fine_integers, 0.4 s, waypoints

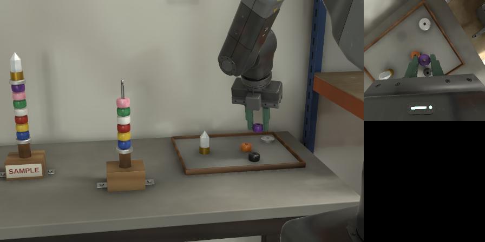R 680 -152 83, 27 -25 -93, -69 -72 0, 27. Camera -311 465 465, 88 -37 -31, -38 -92 0
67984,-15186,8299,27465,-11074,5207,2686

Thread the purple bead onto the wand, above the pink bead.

66525,-6442,13493,28385,-9048,5320,30
